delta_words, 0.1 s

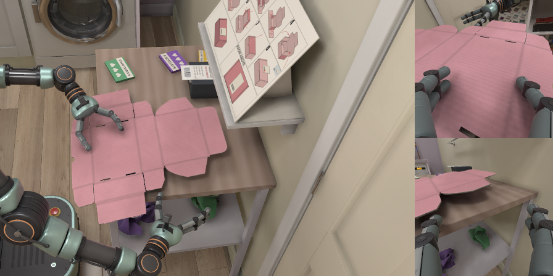R 43 1137 699, 39 15 91, 92 -7 -39, 126, tips 0 -75 146, 12 74 147, -12 74 147. L -220 1146 946, 61 37 -70, -79 25 -56, 103, tips 0 60 146, 12 -59 146, -12 -61 146. Base. Camera 1967, 8 76 64, 99 -10 0

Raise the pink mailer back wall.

R left 4 down 1 away 37 tipaway 0t500500500i500500500m500501500 L left 3 down 4 tipaway 3 tipright 5 open 1t500501500i500499500m500502501 B500500500
